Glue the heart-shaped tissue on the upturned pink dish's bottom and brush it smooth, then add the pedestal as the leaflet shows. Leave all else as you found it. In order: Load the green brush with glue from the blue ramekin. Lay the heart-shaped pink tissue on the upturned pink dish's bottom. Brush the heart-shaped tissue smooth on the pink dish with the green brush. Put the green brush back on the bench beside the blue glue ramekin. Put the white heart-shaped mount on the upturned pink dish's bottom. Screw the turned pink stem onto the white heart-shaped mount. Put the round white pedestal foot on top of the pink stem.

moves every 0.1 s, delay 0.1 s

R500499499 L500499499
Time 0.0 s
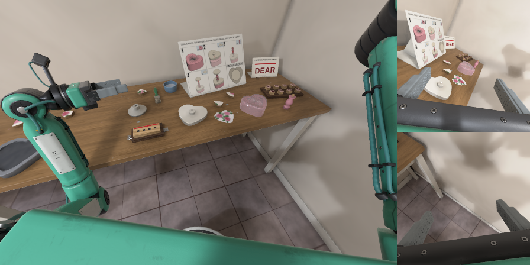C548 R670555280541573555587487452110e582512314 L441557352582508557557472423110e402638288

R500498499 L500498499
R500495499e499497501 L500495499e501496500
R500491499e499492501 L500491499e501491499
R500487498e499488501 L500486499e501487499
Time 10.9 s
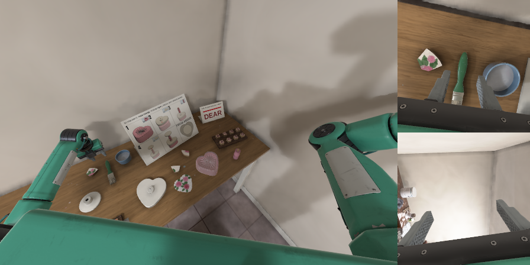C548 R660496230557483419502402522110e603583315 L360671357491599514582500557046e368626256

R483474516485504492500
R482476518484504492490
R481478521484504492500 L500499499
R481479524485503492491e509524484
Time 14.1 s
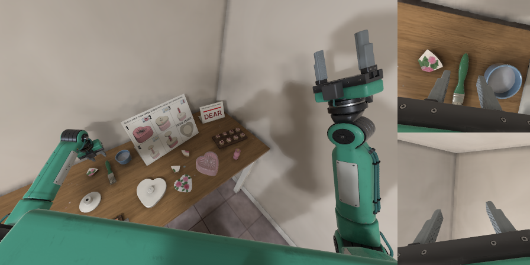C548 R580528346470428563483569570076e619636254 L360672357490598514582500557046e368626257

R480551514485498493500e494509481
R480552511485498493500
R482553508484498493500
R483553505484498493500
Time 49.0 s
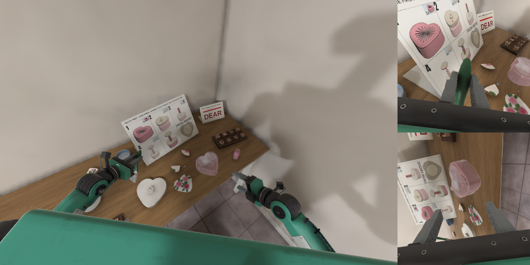C548 R544658320447553566533585458076e611640199 L424648344537542583591503458021e370624213

L454502530502486499500
L460503538502487498500
L464503542502488499500
L467502543502488499500e519526536
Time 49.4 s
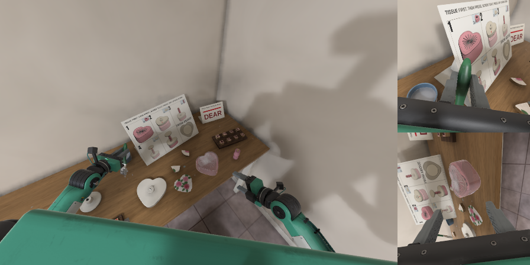C548 R544659320447553566533585458076e611640199 L404649357520538590597502477021e376630217

L468502544502488499500e520524539
L469502543502488499500e522522541
L470502541501488498500
L476505533501490498500
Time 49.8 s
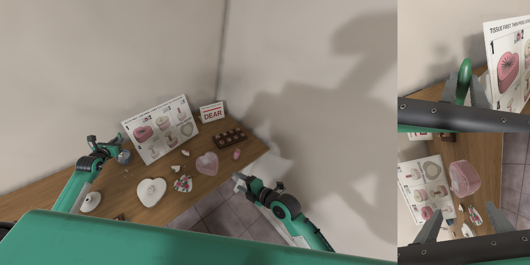C548 R544658320447553566533585458076e611640199 L390650376505534594600501495021e383640233

L483509524501493499500
L491514513
L498518503
L500520499e510506500
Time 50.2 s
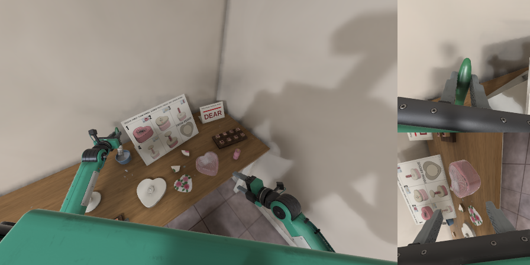C548 R544658320447553566533585458076e610640198 L381654387495534594600500505021e390644244

L501520498e514508500
L501519498e510505500
L501516498e504502500
L500509499e501500500
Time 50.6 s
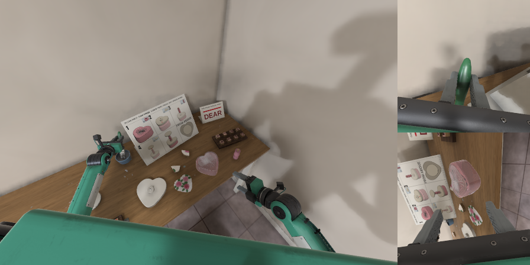C548 R544658320447553566533585458076e611640198 L382663387495533594600500505021e394646244

L500502499e501500500
hold
hold
hold
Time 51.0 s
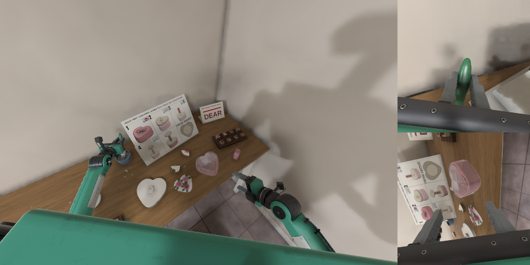C548 R544658320447553566533585458076e611640198 L382666387495534594600499505021e394647243

L501497499
L501490499
L500481500e499500502
L500476501e497499503
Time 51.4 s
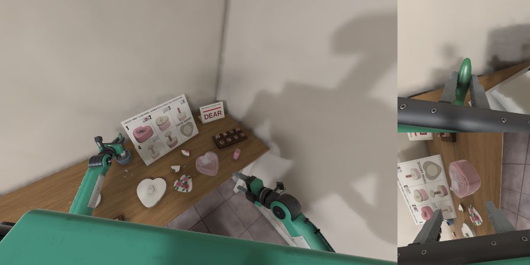C548 R544658320447553566533585458076e611640198 L382664387495534594600500505021e394647243

L501474500e497498502
L505476493500501500500e495497496
L511480485500504501500
L520487472500507501500
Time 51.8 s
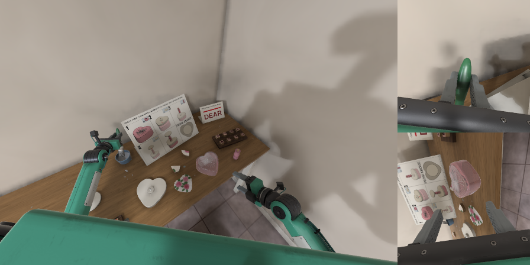C548 R544658320447553566533585458076e611640198 L383654386496534594600500504021e393646243

L527492461499510501500
L531495456499511501500
L533495455499512501500
L533496455499512501500
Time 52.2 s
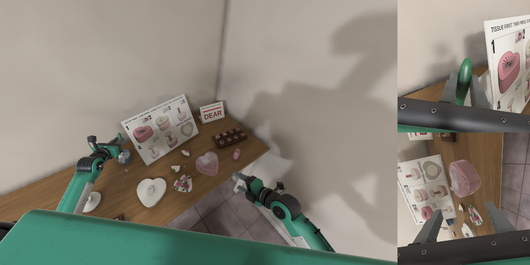C548 R544658320447553566533585458076e611640199 L393650371508535593600501491021e386641228

L534496456499512501500e477473464
L538496458499513500500
L542497462498513500500
L547497469498514501500
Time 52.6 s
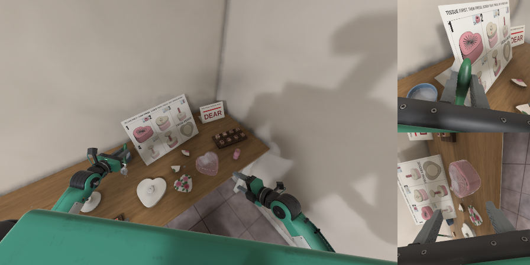C548 R544658320447553566533585458076e611640199 L409648352524537590596502474021e378631213

L551498477498514502500e488488500
L555499486498514501500e492498512
L556499495499514501500e498508522
L556500503499513501500e503516531
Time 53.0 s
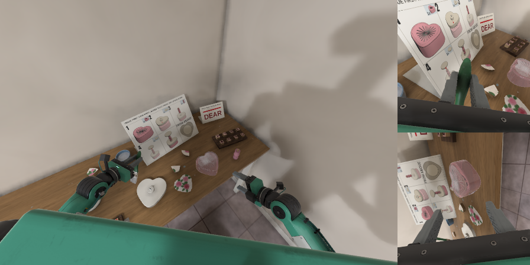C548 R544658320447553566533585458076e611640199 L430648342541540582589503455021e374627211

L555501507498512501500
L554501509498512501500
L555500510499512501500
L554500510499512501500
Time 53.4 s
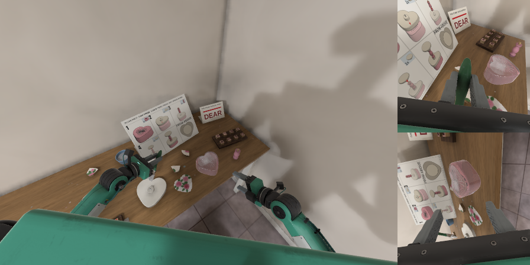C548 R544658320447553566533585458076e610640199 L455648345554543572579503439021e379635226

L554500510498512501500
L555500510498512501500
L555500510499512501500e522511547
L554500510499512501500e523508546
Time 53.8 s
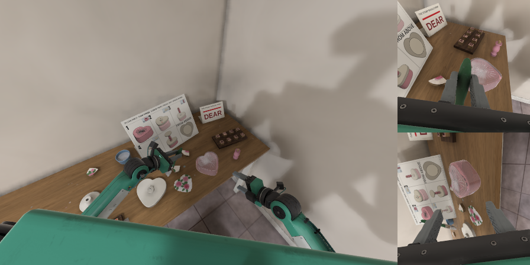C548 R544658320447553566533585458076e610640199 L479648349566545561567502426021e388643244

L553500510499512501500
L553500509498512501500
L553500509498512501500
L551500509499511501500
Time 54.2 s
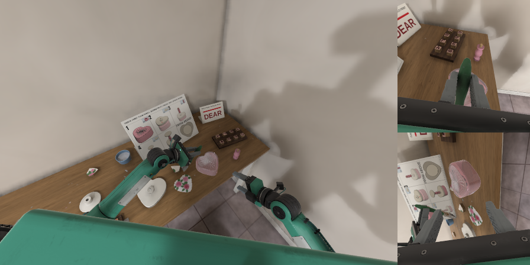C548 R544659320447553566533585458076e610640198 L502649353575547547553501415021e400647263

L547500509499510501500
L536499507499508501500
L524499504500505501500
L512499501500503500500
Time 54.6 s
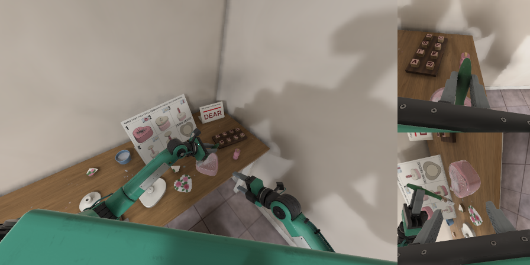C548 R544659320447553566533585458076e610640198 L522650357580549534539500408021e412647278

hold
L499499499
hold
L499500499
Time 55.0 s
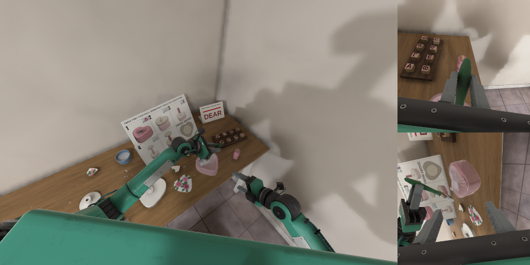C548 R544658320447553566533585458076e610640198 L526650358581549532537500407021e415646281

L500506500
L501512500
L501515499
L501515499
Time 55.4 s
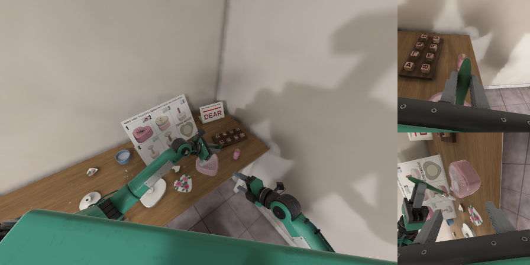C548 R544659320447553566533585458076e610640198 L526653358581549532537500407021e415647280

L506511502
L512506505
L516502506
L518501506
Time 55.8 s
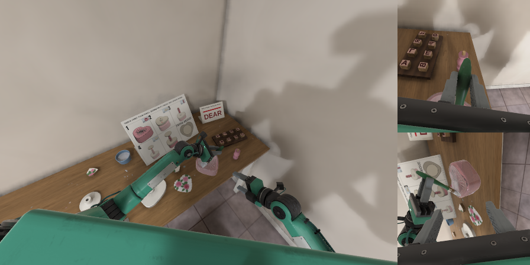C548 R544658320447553566533585458076e610640198 L529658359581549532537500407022e418647280

L519500507
L519500507
L519499507
L519499507
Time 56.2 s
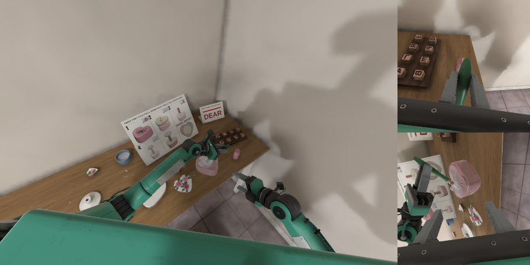C548 R544659320447553566533585458076e610640198 L537659363581550532537500407021e425647284

L519499507
L519499507
L519499507
L518499505
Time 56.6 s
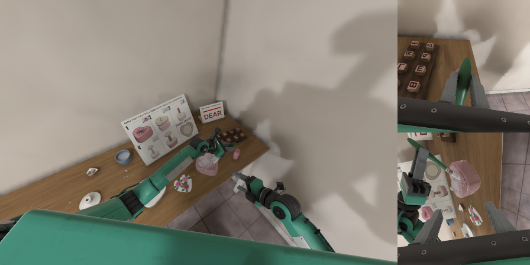C548 R544659320447553566533585458076e610640198 L546659366581549532537500407021e433646288

L512499495
L504499485
L497499480
L492499481
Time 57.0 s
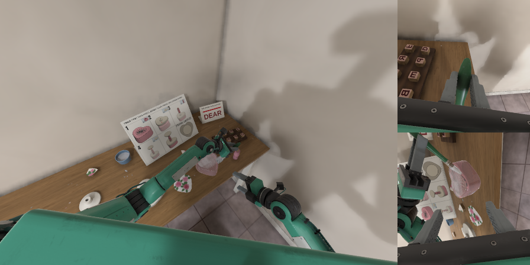C548 R544659320447553566532585458076e610640198 L552659364581549532537500407021e438646288

L487500486
L482500490
L479500491
L479500492e484504489
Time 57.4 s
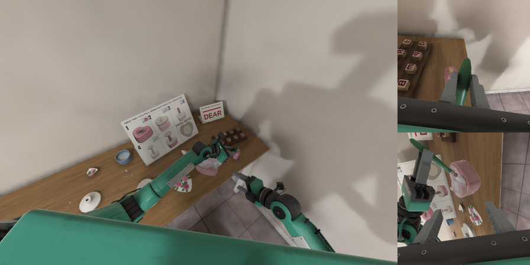C548 R544659320447553566532585458076e610640198 L547659358581549532537500407021e432649283

L479500492e484503489
L480499491e482501492
L484492493
L488484495
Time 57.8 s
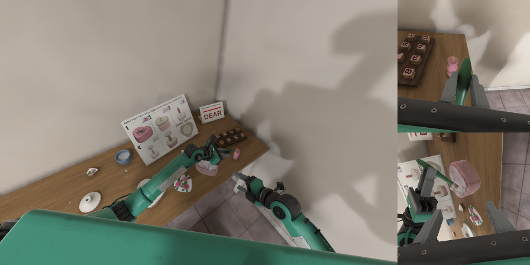C548 R544658320447553566532585458076e610640198 L538659355581549532537500407021e425650278

L494480497
L498481499
L500487499
hold
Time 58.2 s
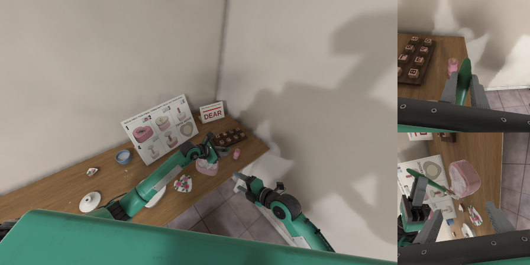C548 R544658320447553566533585458076e610640198 L535651354581549532537500407021e422649279

hold
L499499499
R498499499 L498499501
R491499501 L493500507
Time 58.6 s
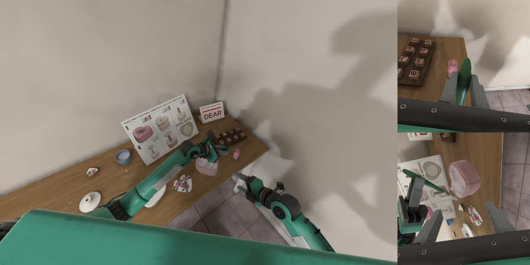C548 R544658320447553566533585458076e610640198 L535650354581549532537500407021e422649279

R481499503499499499500 L487500515501500499500
R468500505498499498500e471519514 L480501524501500497500
R459501506498499498477e460522516 L476501530501500497500
R453503505498499498500e456521516 L477502528501500498500
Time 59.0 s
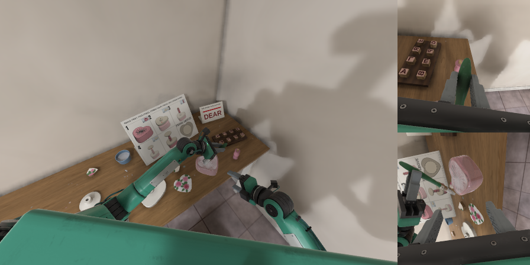C548 R536658321447554565534584458076e603645202 L530651361582547533537500407021e418647282

R451506504498499498470e456518516 L482505522501500498500
R452509502498499498500e457515513 L490510513
R452511500498498498500e457511511 L498513505
R453514498498498498500e460508508 L506511502
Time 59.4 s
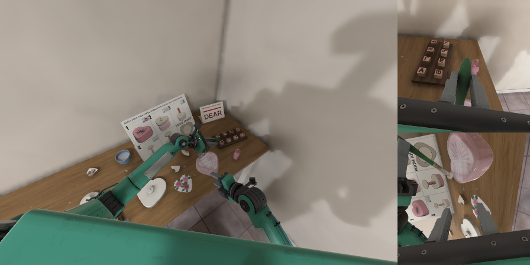C548 R515661323448558562537581456044e584653208 L523654370583544533537500407021e415644286

R455517497498499498500e462505506 L511507503
R458518496498499499500e466503503 L516503505
R462517495498499499500e470501502 L519501507
R471514496499499499500e477501502 L521500507
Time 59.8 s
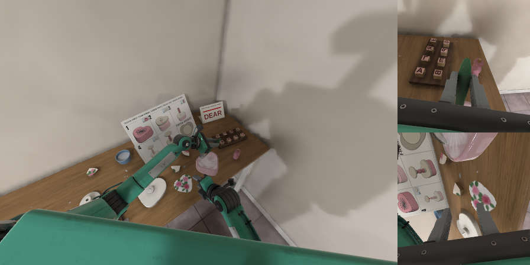C548 R495669323448561559540579454044e567656210 L527658373583545533537500407021e419644288

R481509497e485500502 L521500507
R491504497 L521499507
R498500498499500500500 L520499507
L520499507
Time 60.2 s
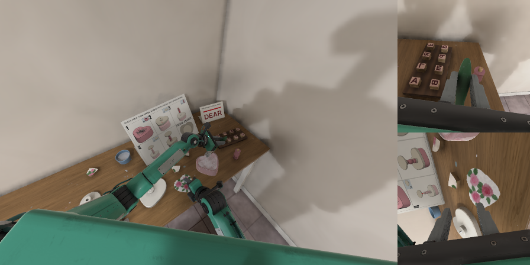C548 R485673322448562558542578454044e560656210 L536658376583545533537500407021e427643292

L520499506
L520498506
L518494506
L508483503
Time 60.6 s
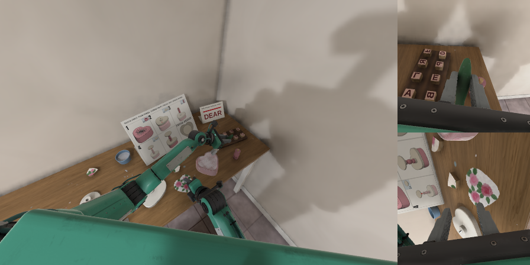C548 R485673322448563558542578453044e559656210 L545658380583545533537500407021e435642295

L496472497
L479475489500503504500
L465485482500507507500
L456493478500510509500e460494501
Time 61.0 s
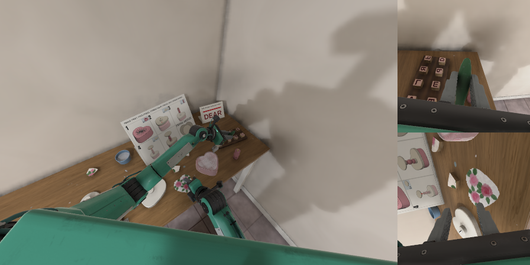C548 R485673322448563558542578453044e559656210 L543649379582547532535501406021e433640298

L452497475499511510500e457493498
L452499473499512509500
L453500471499512509500
L453502470499512509500
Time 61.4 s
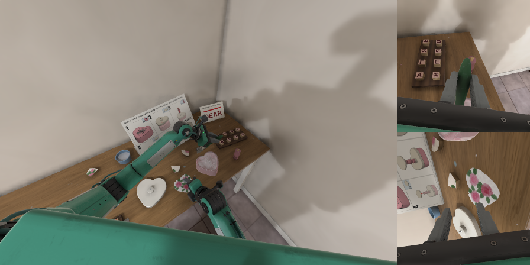C548 R485673322448563558542578453044e560656210 L523647369579558519520505402021e414637297

L453503470499512509500
L454503469499512509500
L455504468499513509500
L455506467498513508500e465486486
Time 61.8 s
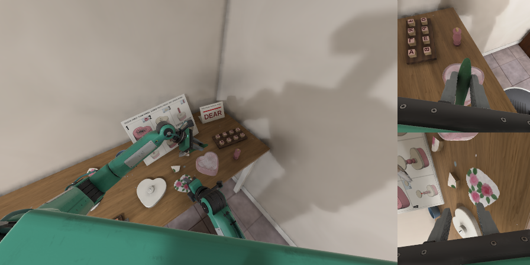C548 R485673322448563558542578453044e560656210 L503648356573568506503506400021e395631293

L456506466498512508500
L458506466498512507500
L462506468498511506500
L471505475498508505500
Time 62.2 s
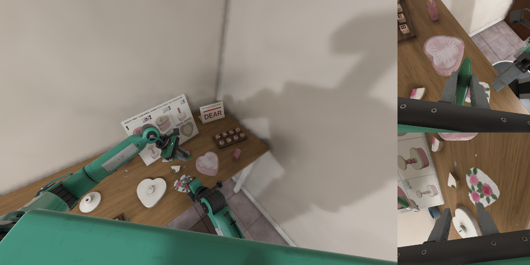C548 R485673322448563558542578453044e560656210 L483651342564576492484503401021e380624286

L481504483499506503500
L491502491
hold
hold
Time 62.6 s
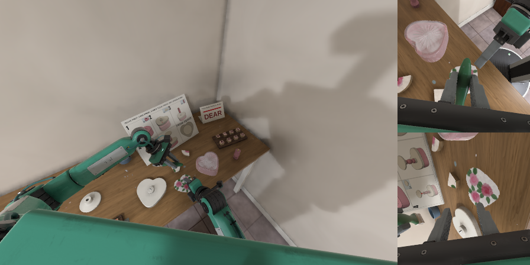C548 R485673322448563558542578453044e560656210 L474653335560579485475501403021e372620282

L501499499500500501500
hold
hold
hold
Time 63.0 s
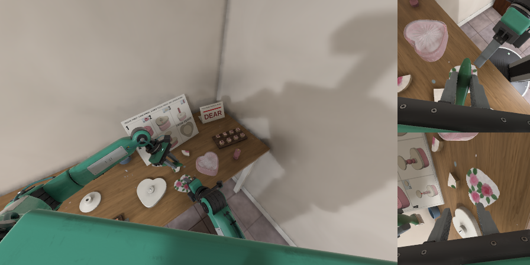C548 R485673322448563558542578453044e560656210 L474653334559579485475500403021e372620282

hold
L501499498
L502499498
hold
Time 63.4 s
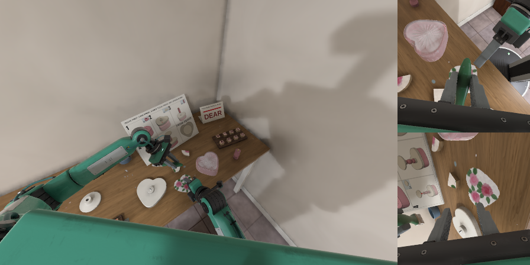C548 R485673322448563558542578453044e560656210 L474653334559579485475500403021e372620282

hold
hold
R497506504
R492513509
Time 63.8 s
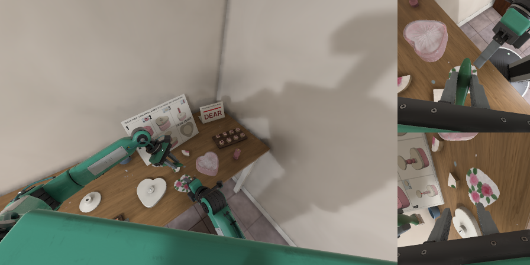C548 R485673322448563558542578453044e560656210 L474653334559579485475500403021e372620282

R489518512
R488520513
R490519511e491501511
R494515507e493501508
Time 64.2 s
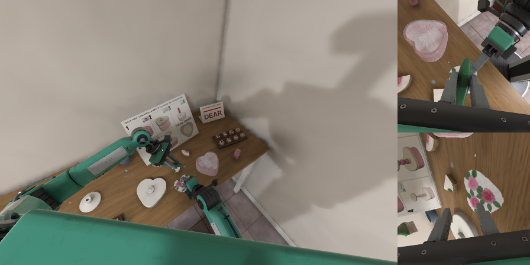C548 R481681327448563558542578453044e557656215 L474653334559579485475500403021e372620282

R498512503e498500505
R500510500e500500503
R501506499e500500501
hold
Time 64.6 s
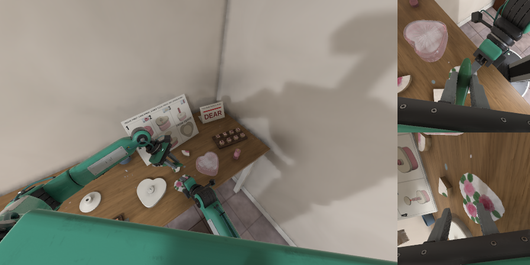C548 R479687330448563558542578453044e556656218 L474653334559579485475500403021e372620282

hold
hold
R500501499
R500503499
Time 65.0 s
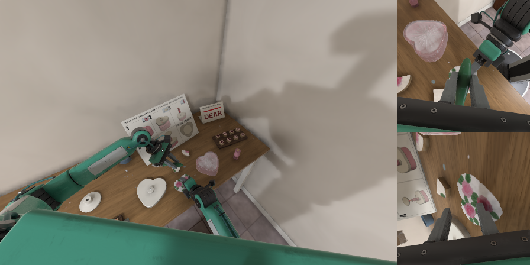C548 R479688330448563558542578453044e556656217 L474653334559579485475500403021e372620282

R501499499
hold
hold
hold
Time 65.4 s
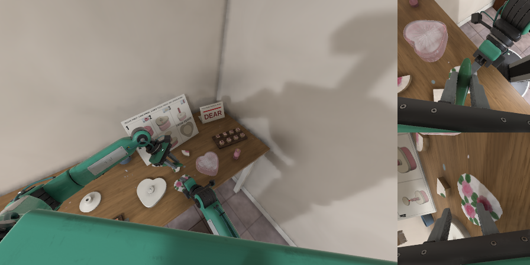C548 R479688330448563558542578453044e556656218 L474653334559579485475500403021e372620282

hold
hold
R503500496
R505500492
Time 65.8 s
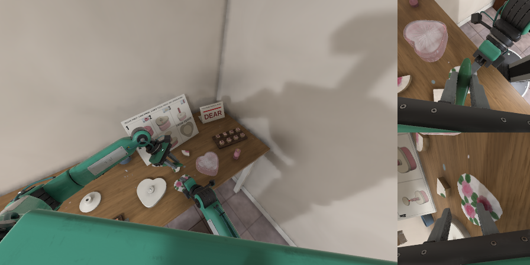C548 R479688330448563558542578453044e556656218 L474653334559579485475500403021e372620282

R508500488
R510500486
R510500485
R510500485
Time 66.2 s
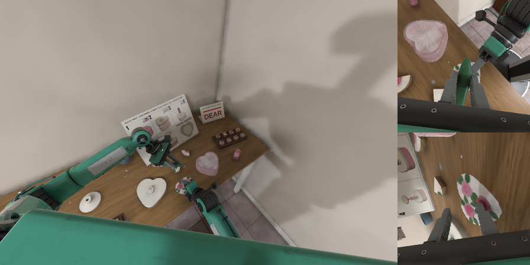C548 R482688325448563558542578453044e559656214 L474653334559579485475500403021e372620282

R511500485
R511500484
R511500484e508497485
R510500485
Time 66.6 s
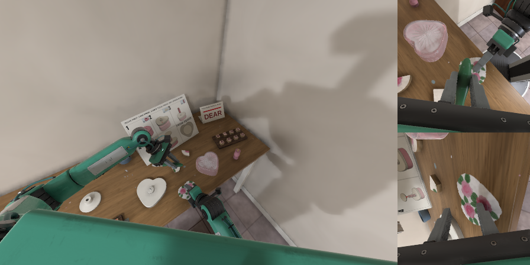C548 R486688319448563558542578453044e564655207 L474653334559579485475500403021e372620282

R510500486
R509499487
R508495489
R509490490
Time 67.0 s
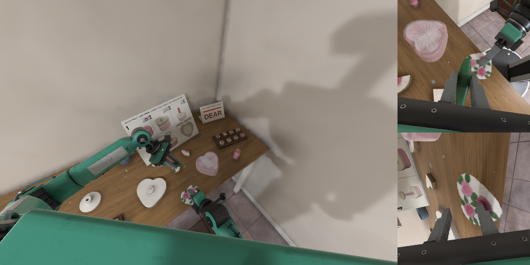C548 R490688313448563558542578453044e568654201 L474653334559579485475500403021e372620283

R513491486
R516495481
R519499479e518491481
R519503479e518491481
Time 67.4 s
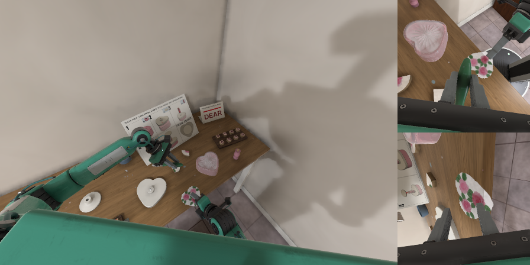C548 R495685307448563558542578453044e573652196 L474653334559579485475500403021e372620282

R512511486e514494489
R505518494e507498498
R502519498e503500501
R501516499e501501502
